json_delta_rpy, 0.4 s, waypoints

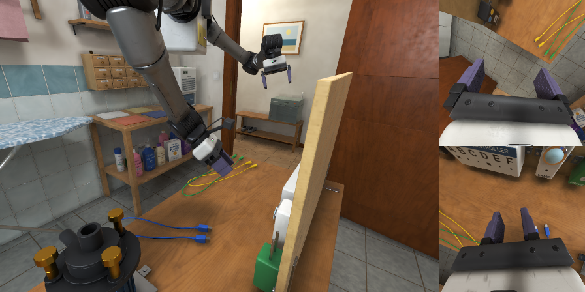R 222 -429 185, 70 -4 -71, -6 -100 0, 34. L 422 -2 394, 19 -33 -92, -94 20 -27, 94. Base. Camera 232 -956 462, -6 93 -37, 100 7 3

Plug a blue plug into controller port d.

{"right": {"position": {"x": -89.3, "y": -59.8, "z": -99.4}, "rotation": {"roll": -0.3, "pitch": -5.0, "yaw": -1.2}, "grip": 0.29}}
